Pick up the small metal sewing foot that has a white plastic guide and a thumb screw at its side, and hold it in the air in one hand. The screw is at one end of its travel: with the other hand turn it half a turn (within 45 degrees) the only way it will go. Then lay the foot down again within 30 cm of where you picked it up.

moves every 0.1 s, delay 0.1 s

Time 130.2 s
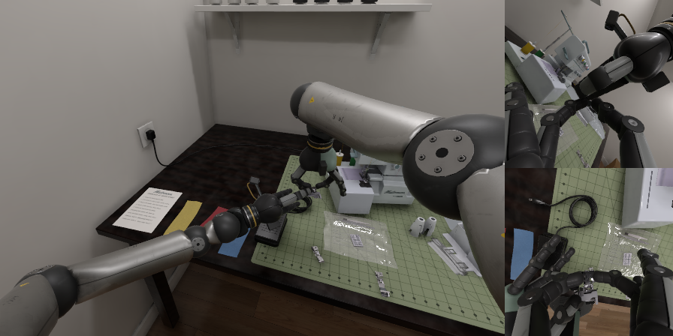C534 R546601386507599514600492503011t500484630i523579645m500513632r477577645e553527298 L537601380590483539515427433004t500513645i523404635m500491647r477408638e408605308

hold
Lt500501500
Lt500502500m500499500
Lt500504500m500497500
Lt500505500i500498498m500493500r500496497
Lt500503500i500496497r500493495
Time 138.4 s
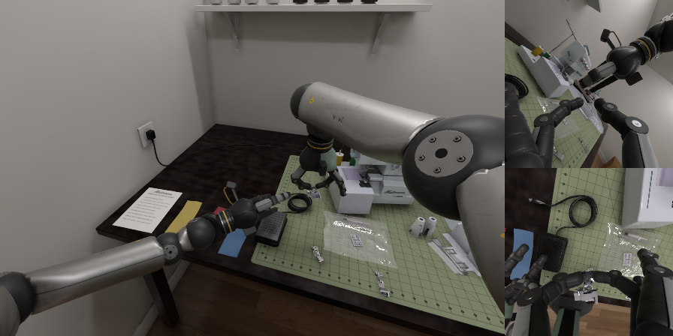C534 R546601386507599514600492502011t500484630i523579645m500513631r477577645e553527298 L519602375590483540515426434015t500517645i523398630m500484646r477399631e396600302

R508516502502508499500r500501500 L450492500
R509524503502510500500t500504497i500500499 L451490501
R509532502502511500500i500501499r500502499 L456490503
R507537501503511499500 L463492504
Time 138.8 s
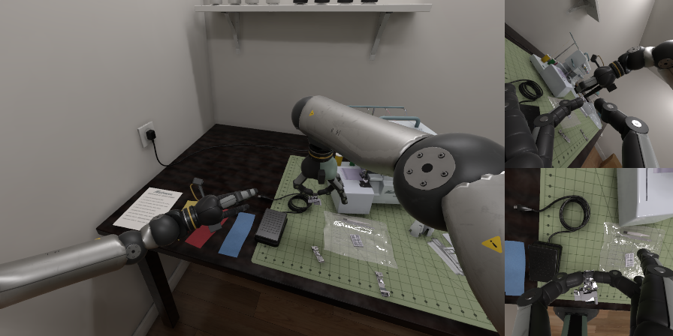C534 R549610388510598515599492490011t500484630i523578645m500513631r477579645e553533299 L497598375590483540515426434015t500517645i523398629m500484646r477399631e382589294

R505540501503511499500i500502499r500502499 L473493503
R503539500503511499500i500502499 L484495501
R502536499503511499500r500502499e494531504 L493497500
R501532498503510500500e494529502 Le501499502
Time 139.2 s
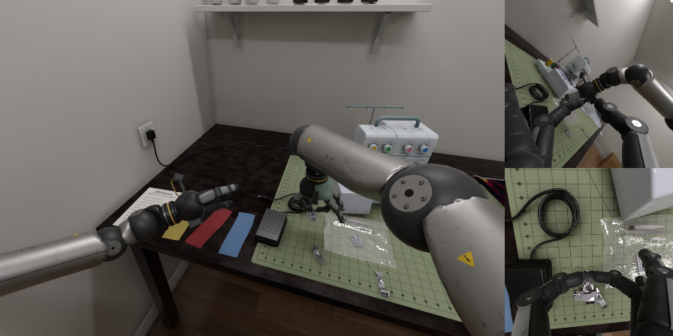C534 R551627389514598517596491473012t500483629i523580644m500513631r477581644e554543302 L487596377590483540515426434015t500517645i523398629m500484646r477399631e377581290

R501526498502506500500
R501520498501503500500
R500515497
R500509497
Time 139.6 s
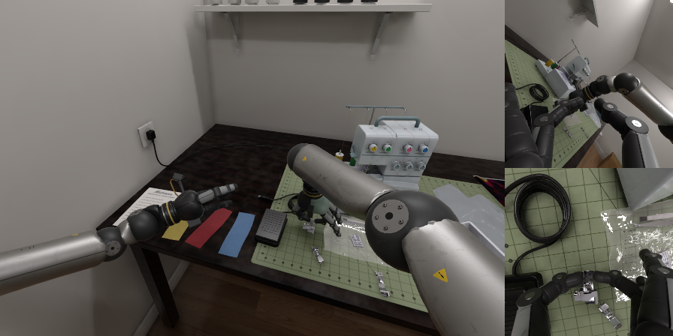C534 R551639389515597517593492464012t500483629i523581644m500513631r477581643e552553302 L487596377590483540515426434015t500517645i523398629m500484646r477399631e376581290

R501503497501500500500
hold
hold
hold
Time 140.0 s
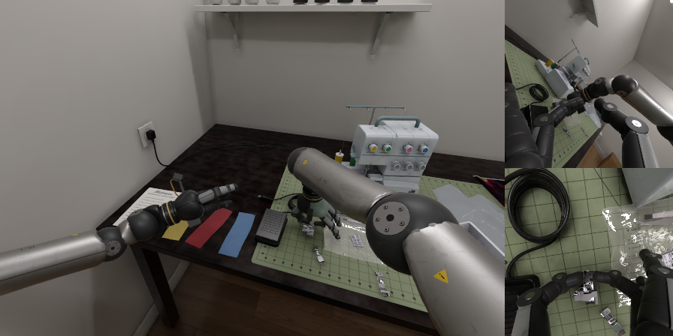C534 R551641389515597518593492464012t500483629i523581644m500513631r477581643e552554302 L487596377590483540515426434015t500517645i523398629m500484646r477399631e376581290

hold
hold
hold
R501498497
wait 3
R499503493498500498500
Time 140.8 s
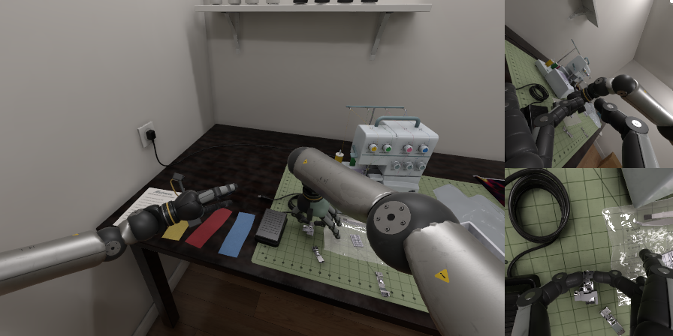C534 R551640389515597518593492464012t500483629i523581644m500513631r477581643e552554302 L487596377590483540515426434015t500517645i523398629m500484646r477399631e376581290

R497506489496500496500
R496507489497500496500
R499505492e497502500
R502503494
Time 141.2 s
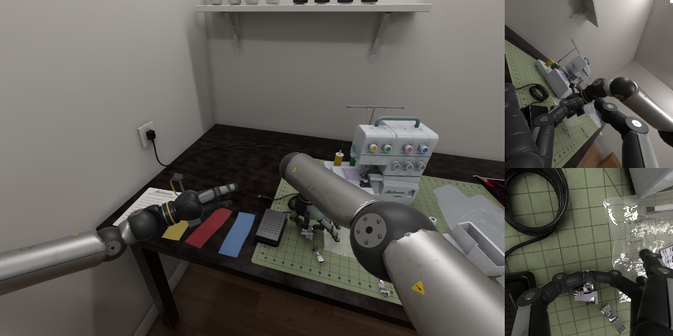C534 R550643387519597514593487465012t500483629i523581644m500513631r477581643e547558301 L487596377590483540515426434015t500517645i523398629m500484646r477399631e377581290

R503501496
R501501497
hold
hold
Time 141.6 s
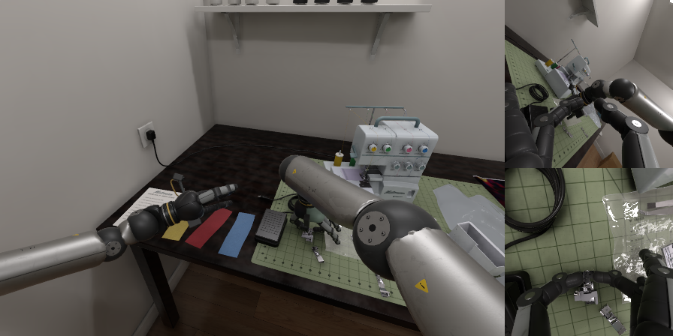C534 R550644386520597514593486465012t500483629i523581644m500513631r477582643e548557302 L487596377590483540515426434015t500517645i523398629m500484646r477399631e376581290

hold
hold
R500501498
hold
hold
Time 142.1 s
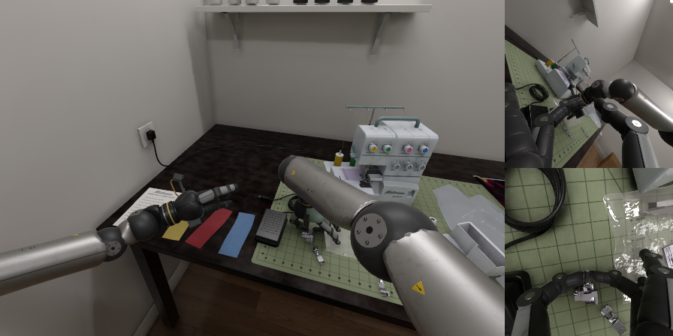C534 R550644386520597514593486465012t500483629i523581644m500513631r477584642e548557302 L487596377590483540515426434015t500517645i523398629m500484646r477399631e377581290

hold
R501501498
hold
R501501498
Rt500504498i500502499m500494497r500498501
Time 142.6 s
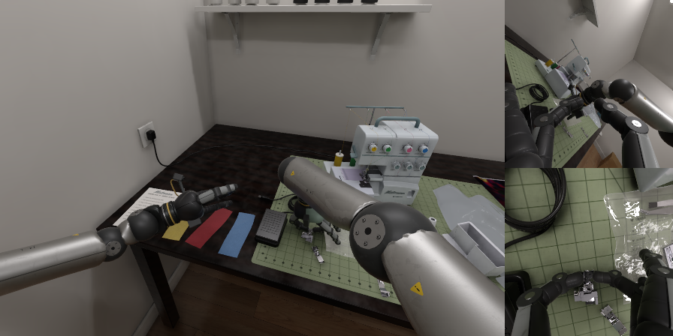C534 R550644386521597514593485465012t500483629i523581644m500513631r477584642e547558302 L487596377590483540515426434015t500517645i523398629m500484646r477399631e377581290

Rt500503498i500507497m500496497r500504498
Rt500500499i500513492m500501499r500511493
R501501498t500498499i500519487m500504499r500513491
Rt500497500i500513491r500513491
Ri500510493r500509493
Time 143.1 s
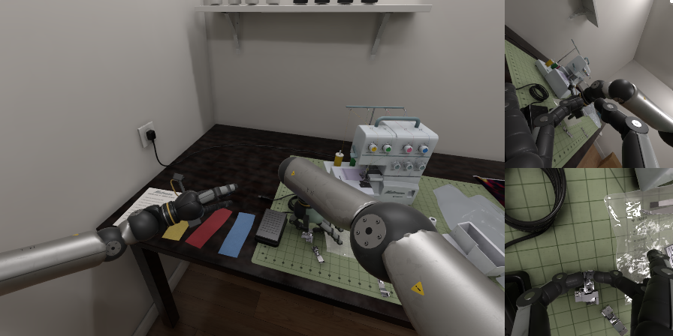C534 R550645386520597514593486465012t500484628i523592637m500514631r477592637e548558302 L487596377590483540515426434015t500517645i523398629m500484646r477399631e377581290

Ri500505496r500506495
R501495498t500497502r500504497
R501490497
R501483495t500499501
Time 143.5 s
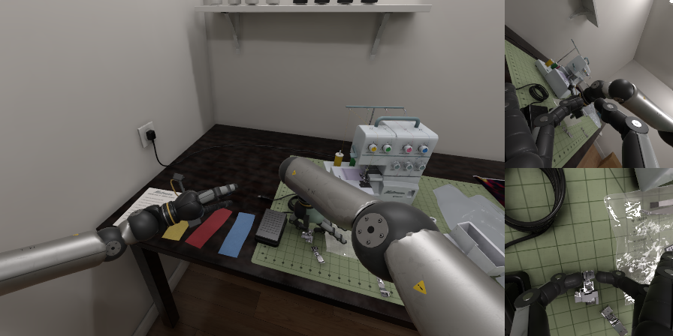C534 R550644386520597514593486465017t500482628i523602630m500517630r477602630e548557302 L487596377590483540515426434015t500517645i523398629m500484646r477399631e376581290

R503476492
R505469487501501500500
R506465482503501501500t500499499m500502500
R507462477504500503500t500496499m500505500
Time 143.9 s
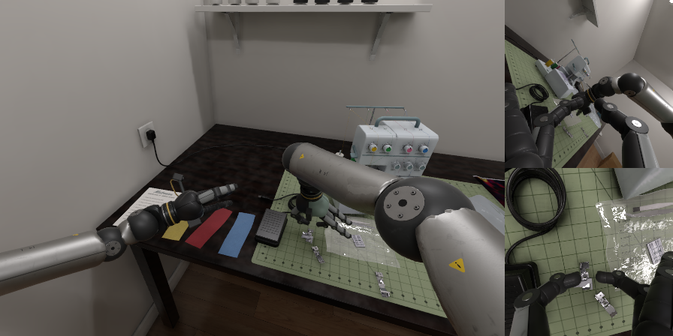C534 R551635384520597515592486464018t500481629i523602629m500517630r477603629e556546302 L487596377590483540515426434015t500517645i523398629m500484646r477399631e377581290

R508462474505500503500t500492500m500509500
R508466473505500503500t500489501m500511500
R507472475504500503500t500490502m500510500
R506479481503500502500
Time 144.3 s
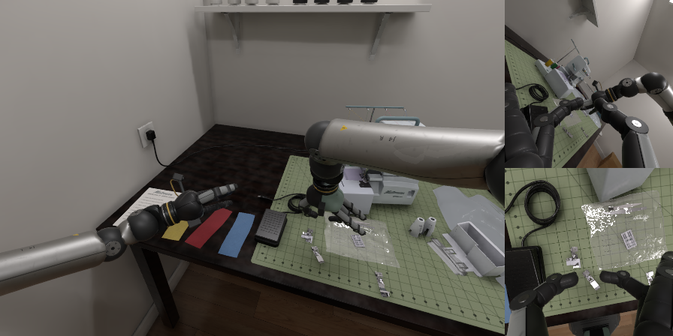C534 R554619374516596523593493463031t500475629i523602629m500524630r477603629e578527297 L487596377590483539515426434015t500517645i523398629m500484646r477399631e376581290

R505487487502500502500
R503494493t500498500
Rt500499499
R500500499500500500500
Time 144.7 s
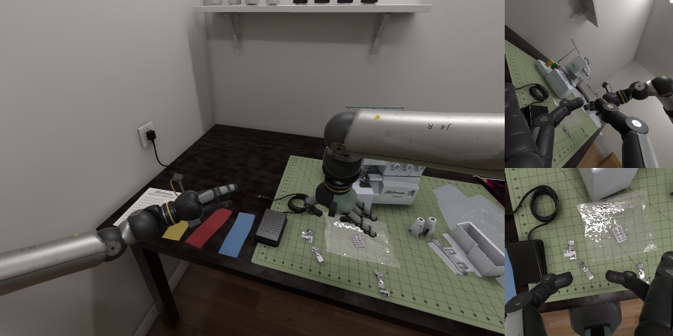C534 R555613369514595526593497463045t500468630i523602629m500530630r477603629e587522292 L487596377590483539515426434015t500517645i523398629m500484646r477399631e376581290

hold
hold
R501499498
hold
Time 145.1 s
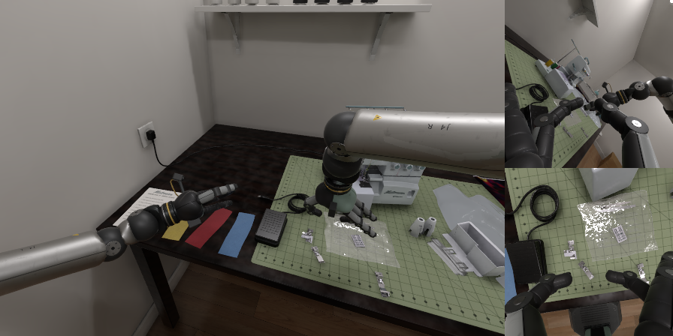C534 R555613369514595526593497463045t500468629i523602629m500531630r477603629e587522292 L487596377590483540515426434015t500517645i523398629m500484646r477399631e376581290

hold
hold
hold
hold
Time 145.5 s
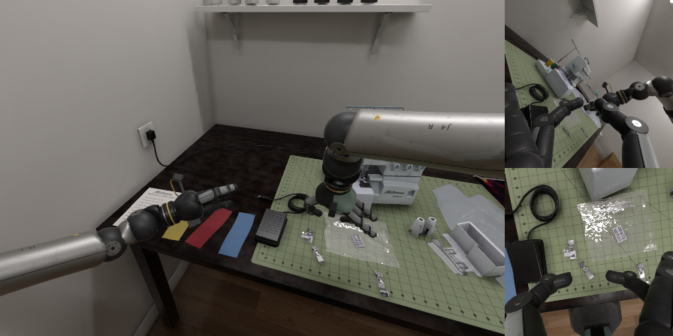C534 R555613368514595526593497463045t500468629i523602629m500531630r477603629e587522292 L487596377590483540515426434015t500517645i523398629m500484646r477399631e376581290

hold
hold
hold
hold
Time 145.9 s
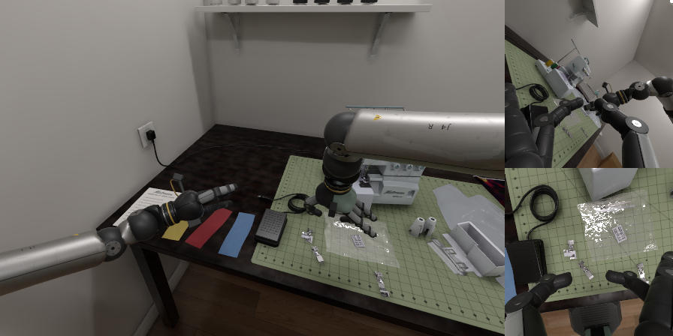C534 R555613368514595526593497463045t500468629i523602629m500531630r477603629e587522292 L487596377590483540515426434015t500517645i523398629m500484646r477399631e376581290

done
